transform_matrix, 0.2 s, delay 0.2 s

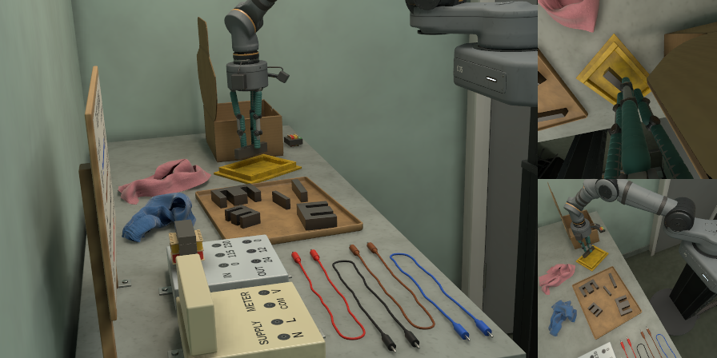R 518 -435 75, -1 1 -100, 51 -86 -1, 25. Camera 808 1336 537, -17 -94 -30, -98 20 -5
matrix: 0.858 0.514 -0.005 0.518 0.514 -0.858 0.008 -0.435 0.000 -0.010 -1.000 0.075; gripper: 0.025

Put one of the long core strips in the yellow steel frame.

matrix: 0.855 0.518 -0.003 0.518 0.518 -0.855 -0.002 -0.443 -0.003 0.000 -1.000 0.062; gripper: 0.014
